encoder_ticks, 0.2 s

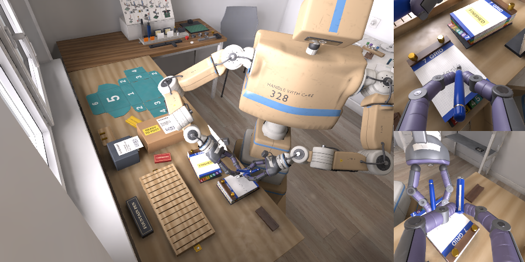R joints 34 56 -38 109 -56 16 127, 366 -161 152, 12 86 -49, 99 -7 11, 6, tips 0 -11 145, 0 11 146. L joints 53 11 -78 100 -45 -30 152, 317 -110 75, 12 -71 -69, -99 -14 -3, 5, tips 0 11 146, 0 -11 146. Torso joints 429. Base. Camera 926 -235 914, -68 -13 -72, -25 96 7
2435,2682,1615,3288,1413,2231,3492,6,0,-11,145,0,11,146,2646,2178,1162,3183,1538,1712,3778,5,0,11,146,0,-11,146,429,0,0,2048

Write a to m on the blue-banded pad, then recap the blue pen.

2435,2682,1615,3288,1414,2231,3492,0,0,15,130,0,-27,120,2645,2185,1164,3186,1537,1715,3777,0,0,-17,130,0,28,119,429,0,0,2048
